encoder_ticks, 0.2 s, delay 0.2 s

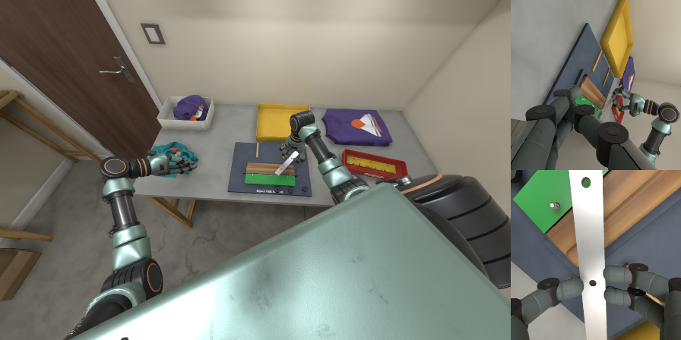R joints 14 25 86 24 -101 -26, 489 -396 879, 0 0 -100, 91 41 0, 18, tips 0 -20 130, 12 15 131, -12 15 131. L joints 22 0 84 58 -88 110, 573 36 1008, 18 -85 -50, 10 -49 87, 0, tips 0 -26 138, 12 -25 156, -12 -21 155. Torso joints 806. Base. Camera 117 -30 1554, 48 -22 -85, -42 -91 0
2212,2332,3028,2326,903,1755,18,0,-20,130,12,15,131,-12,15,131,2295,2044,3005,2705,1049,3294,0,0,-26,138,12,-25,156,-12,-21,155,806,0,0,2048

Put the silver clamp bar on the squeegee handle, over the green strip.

2222,2230,3056,2227,866,2103,3,0,-12,126,12,9,128,-12,9,128,2294,2044,3006,2705,1049,3294,0,0,-33,132,12,-18,156,-12,-15,154,806,0,0,2048
